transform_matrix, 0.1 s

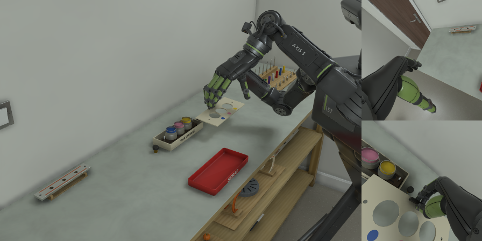R 299 -607 111, -5 6 -100, 59 -80 -8, 2, tips 15 38 124, 23 54 125, 6 54 124, -10 43 56, -22 42 51. L 534 44 450, 0 0 -100, -100 0 0, 96, tips 15 12 123, 21 -106 124, 4 -106 125, -13 -107 122, -28 -104 102. Base. Camera 964 929 885, -28 -84 -46, -95 31 0
right matrix: 0.805 0.591 -0.051 0.299 0.593 -0.803 0.057 -0.607 -0.007 -0.077 -0.997 0.111; gripper: 0.002; thumb: 0.015 0.038 0.124; index: 0.023 0.054 0.125; middle: 0.006 0.054 0.124; ring: -0.010 0.043 0.056; little: -0.022 0.042 0.051
left matrix: 0.000 -1.000 -0.003 0.534 -1.000 0.000 0.001 0.044 -0.001 0.003 -1.000 0.450; gripper: 0.096; thumb: 0.015 0.012 0.123; index: 0.021 -0.106 0.124; middle: 0.004 -0.106 0.125; ring: -0.013 -0.107 0.122; little: -0.028 -0.104 0.102
base: 0.000 0.000 0.000

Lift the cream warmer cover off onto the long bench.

right matrix: 0.805 0.590 -0.059 0.259 0.593 -0.803 0.063 -0.612 -0.010 -0.085 -0.996 0.110; gripper: 0.000; thumb: 0.022 0.084 0.094; index: 0.018 0.031 0.113; middle: 0.005 0.035 0.112
left matrix: 0.000 -1.000 -0.002 0.534 -1.000 0.000 0.002 0.044 -0.002 0.002 -1.000 0.451
